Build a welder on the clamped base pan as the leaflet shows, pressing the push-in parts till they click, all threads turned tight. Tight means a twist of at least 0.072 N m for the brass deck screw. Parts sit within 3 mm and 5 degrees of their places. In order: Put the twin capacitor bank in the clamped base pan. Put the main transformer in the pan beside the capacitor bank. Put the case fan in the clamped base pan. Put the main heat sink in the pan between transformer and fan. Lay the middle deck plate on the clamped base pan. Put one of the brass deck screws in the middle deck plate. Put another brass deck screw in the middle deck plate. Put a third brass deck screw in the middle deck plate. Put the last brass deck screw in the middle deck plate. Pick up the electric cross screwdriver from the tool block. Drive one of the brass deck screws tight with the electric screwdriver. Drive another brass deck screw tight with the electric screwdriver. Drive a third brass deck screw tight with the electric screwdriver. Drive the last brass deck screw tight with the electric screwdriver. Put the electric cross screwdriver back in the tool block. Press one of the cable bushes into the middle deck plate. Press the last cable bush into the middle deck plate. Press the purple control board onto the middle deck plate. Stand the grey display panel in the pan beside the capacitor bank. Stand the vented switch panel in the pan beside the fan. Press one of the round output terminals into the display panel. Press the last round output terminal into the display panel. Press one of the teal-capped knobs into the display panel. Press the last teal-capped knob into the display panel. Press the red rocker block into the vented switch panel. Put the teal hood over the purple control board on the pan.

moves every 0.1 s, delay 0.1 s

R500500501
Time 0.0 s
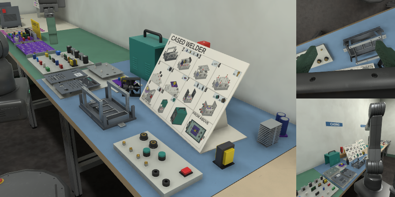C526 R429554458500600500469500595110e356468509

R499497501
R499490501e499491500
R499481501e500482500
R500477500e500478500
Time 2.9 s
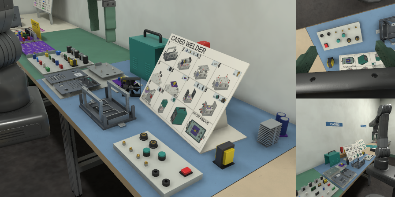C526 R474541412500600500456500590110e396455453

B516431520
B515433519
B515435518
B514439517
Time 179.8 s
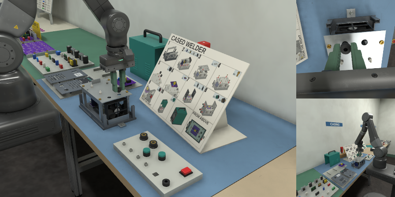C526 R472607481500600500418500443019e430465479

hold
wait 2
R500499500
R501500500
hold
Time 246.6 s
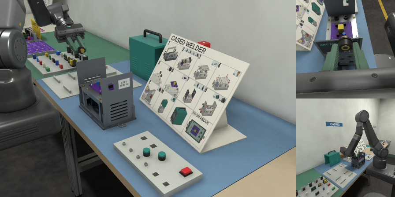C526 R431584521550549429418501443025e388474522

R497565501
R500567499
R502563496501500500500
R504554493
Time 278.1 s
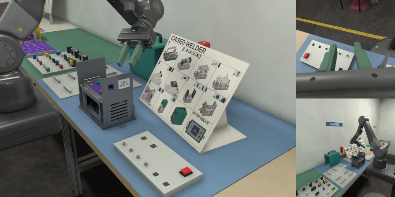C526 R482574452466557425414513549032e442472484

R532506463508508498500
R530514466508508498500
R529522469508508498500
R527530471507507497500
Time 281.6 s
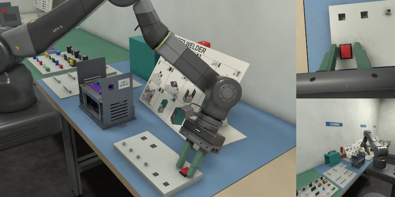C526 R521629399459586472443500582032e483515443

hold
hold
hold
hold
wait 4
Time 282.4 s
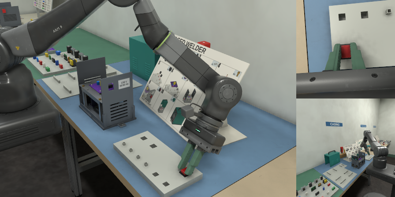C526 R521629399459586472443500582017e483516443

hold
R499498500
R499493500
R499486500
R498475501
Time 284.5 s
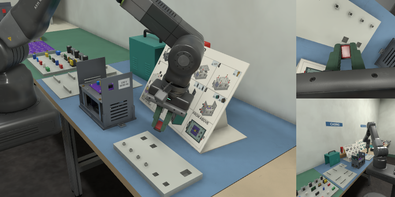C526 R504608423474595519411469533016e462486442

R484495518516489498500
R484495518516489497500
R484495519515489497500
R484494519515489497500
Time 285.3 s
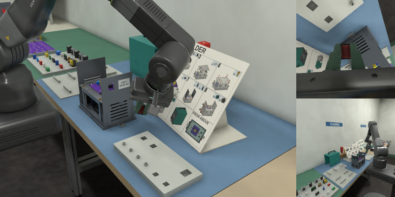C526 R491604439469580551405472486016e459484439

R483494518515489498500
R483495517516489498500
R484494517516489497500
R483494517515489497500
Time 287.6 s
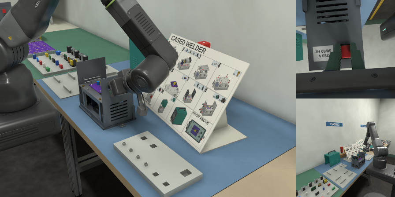C526 R470599465451552570418500443016e461485444

R493500508
R493500509
R492500511
R491500512
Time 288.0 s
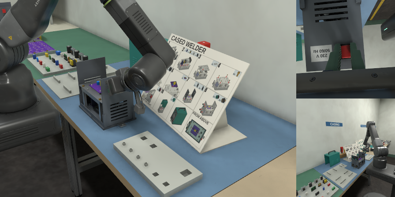C526 R468599466452552570417500444016e460484446

hold
hold
R495500505501500500500
R499499500500501500512
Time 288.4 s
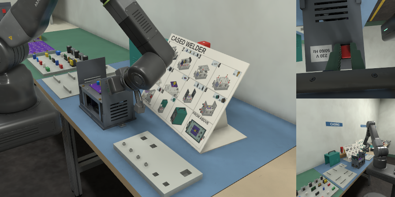C526 R468599466452553570418500443016e460483446

R499499500
hold
R498500500
hold
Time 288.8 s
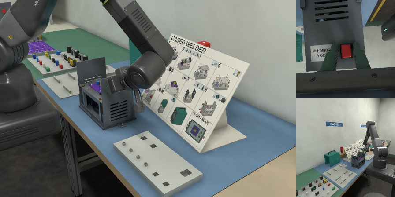C526 R468599467452553570417500444028e460483446

R502497496
R505493493
R510487493499499500500
R514482496496498500516
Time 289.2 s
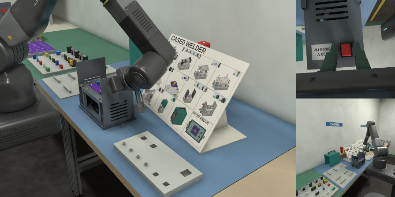C526 R470598465452553570417500444028e460483445

R517477509493496500500
R518473521490494501500
R520472531488493501500
R521472534487493500500
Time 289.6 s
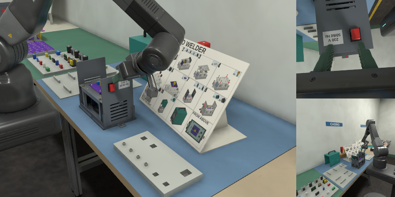C526 R477589468448559562421493440044e455479452

R521471535487494499500
R521471535487495498500
R521471536487495497500
R519473537487495496500
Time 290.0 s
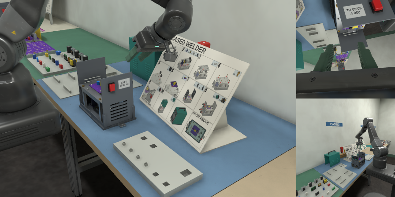C526 R487576483444570543426481435044e449474465

R516479540488496495500
R511486543489497494500
R507493547490498494500
R504498550490498493500
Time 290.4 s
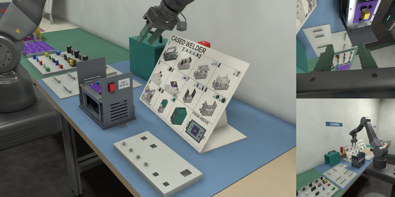C526 R495567500446581525429474435044e446473477

R502501551490498492500
R502501552491498491500
R502500552493499491500
R503501552494500491500
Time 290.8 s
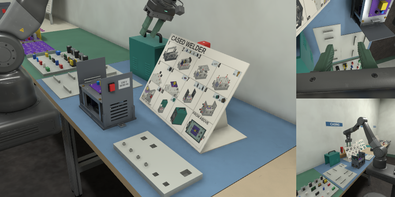C526 R497567522455589511428472437044e443475490

R503501551494500490500
R503501552495500489500
R503500552496500489500
R504500552497501489500
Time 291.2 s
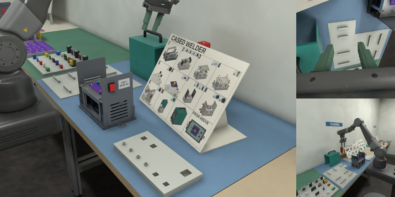C526 R499568545469595502425476439044e441479502

R504500553498502489500
R503500553499502489500
R503500553500502489500
R504501551501502489500
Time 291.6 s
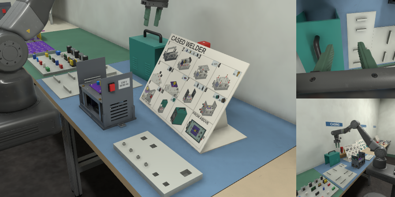C526 R501568568485599498420486441044e439485515

R504505544502501491500
R503509535502501493500
R501511522501501495500
R500510509
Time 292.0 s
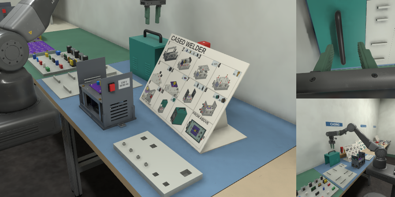C526 R503570588498600499418498443044e437494526

R500505502
R500501499501500500500
hold
hold
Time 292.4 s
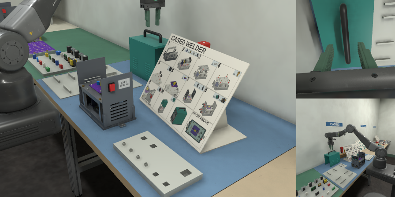C526 R503573591500600499418500443044e437496528

hold
hold
R500499497
hold
hold
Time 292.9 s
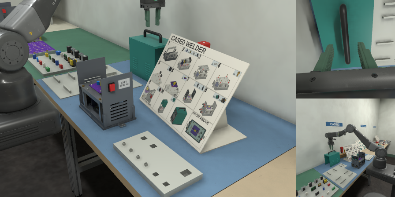C526 R503573590500600500418500443044e437495528

hold
R499506499
R499514500
R499520500
R498522500
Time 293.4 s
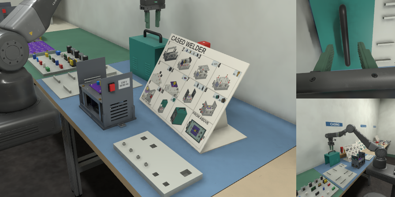C526 R503576591500600500418500443044e438496528

R498518500
R499511499
R500504499
hold
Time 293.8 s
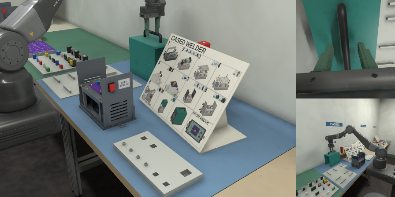C526 R503584591500600500418500443044e438498530

hold
R500499499500500500460
R500499499500500500460
R499500498500500500460
R499499498
hold
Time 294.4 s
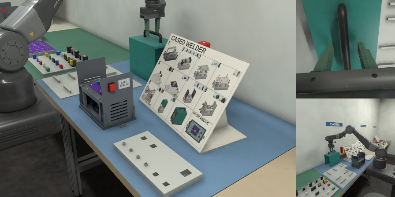C526 R503585591500600500418500443038e439498530

R500499499500500500472
hold
hold
R500497499
R500492499
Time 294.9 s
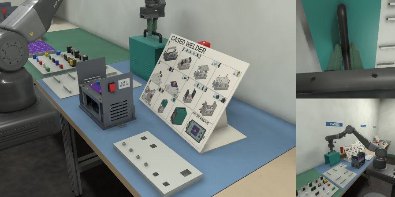C526 R503585591500600500418500443013e439498530

R497484496
R493473492
R487465484
R481463476
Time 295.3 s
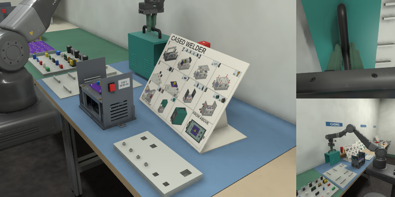C526 R501578589500600499418500443013e437495528

R477463470
R474463468
R473464467
R473464467
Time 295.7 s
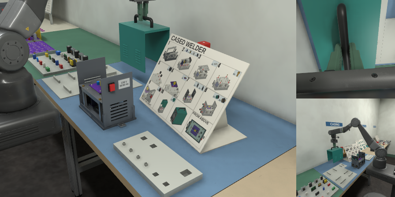C526 R491563577500600500418500443013e428480516

R474464467
R474464467
R473464467
R473463467
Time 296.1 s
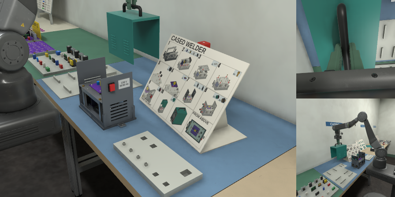C526 R479548563500600499418500443013e417468502

R474465466
R476469464
R479476460
R484484455
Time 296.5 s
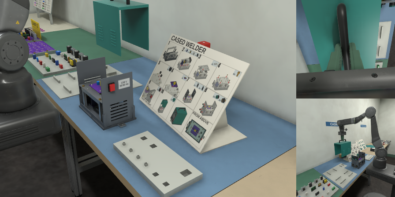C526 R468535548500600500418500443013e405459486

R488491450
R491495447
R492497447
R492497447
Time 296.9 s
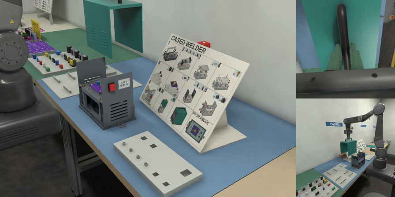C526 R463532527500600500418500443013e396455470

R491497447
R491498446
R492500450
R494502457
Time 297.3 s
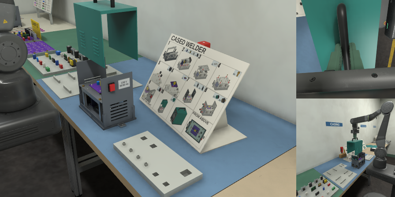C526 R459532504500600500418500443013e384455457

R496504470
R498505483
R499503493
R500500498
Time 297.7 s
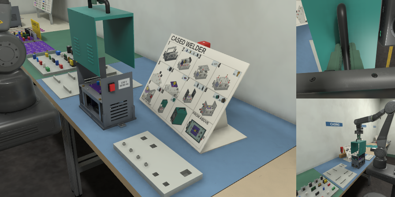C526 R457535493500600500418500443013e378455452

hold
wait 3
R500499501
hold
hold
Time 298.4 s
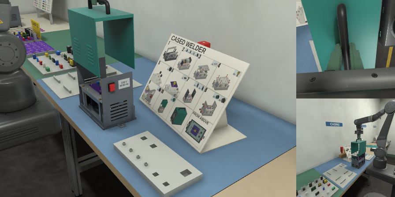C526 R457535493500600500418500443013e377455452

hold
R499501501
R499505501
R499512501
R500518501
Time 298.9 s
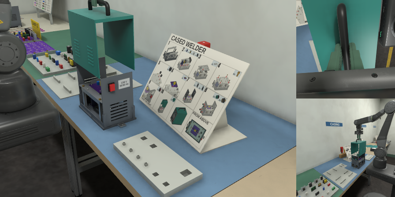C526 R457537493500600500418500443013e378455452

R499525500
R499529500
R500531500
R500531500
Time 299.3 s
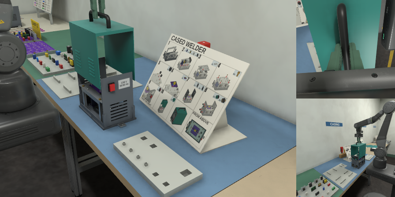C526 R457548494500600500418500443013e381455454

R499532499
R499531499
R499527500
R500521500
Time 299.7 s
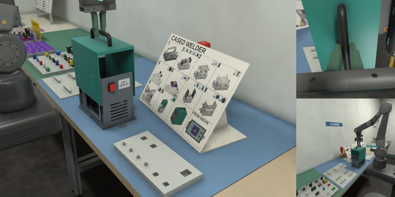C526 R457563493500600500418500443013e387455459

R500515500
R499510499
R499508500
R499508499
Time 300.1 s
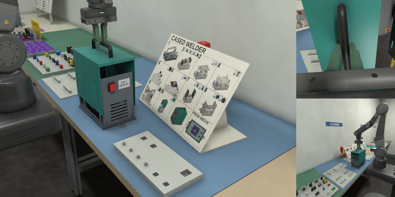C526 R457571494500600500418500443013e392455463

R500509500
R500508500
R500508500
R499508499
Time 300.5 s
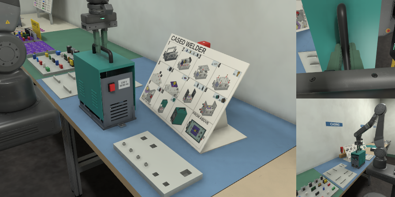C526 R457576494500600500418500443013e395455465

R499509499
R499508500
R500508500
R500507499
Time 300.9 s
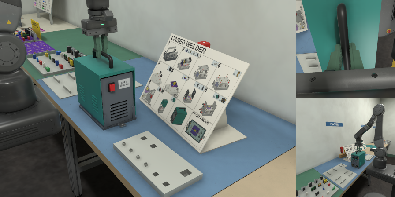C526 R457580494500600500418500443013e398455468

R500504499
R499501499
R499500500
hold
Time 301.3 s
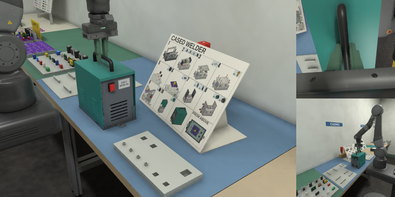C526 R457583493500600500418500443013e400456469

hold
R500498500
hold
hold
hold
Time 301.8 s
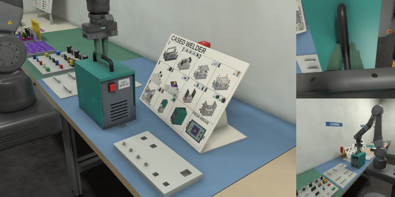C526 R457583493500600500418500443013e400456469

hold
hold
hold
hold
hold
R499500500500500500525
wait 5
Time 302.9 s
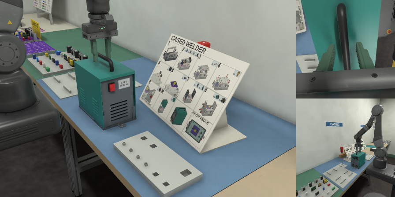C526 R457583493500600500418500443038e400456469

R500498499
R500494499
R500487500
R499479500
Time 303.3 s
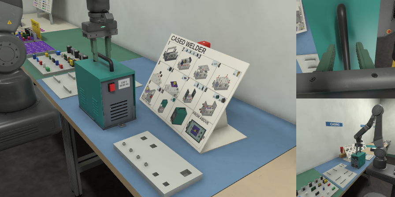C526 R457581493500600500418500443038e399456469

R499473500
R500470500
R500469500
R500468500
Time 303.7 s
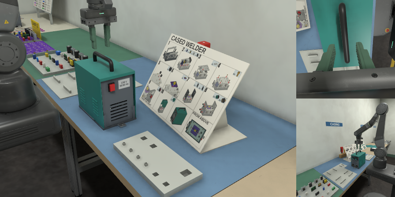C526 R457569493500600500418500443038e392455463

R500472500
R500480500
R500489500
R500495500
